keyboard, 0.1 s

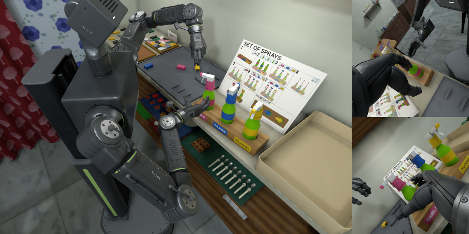R 66 586 698, 17 0 98, 98 0 -17, 81, tips 13 -11 103, 18 89 104, 3 89 105, -10 90 102, -23 85 87. L 68 501 869, -2 100 -1, -22 0 98, 55, tips 13 -6 104, 20 -73 105, 6 -73 105, -8 -34 55, -18 -33 49. Base. Camera 1569, -3 71 70, 100 4 0

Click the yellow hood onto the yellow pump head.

L> f4 w6 q2
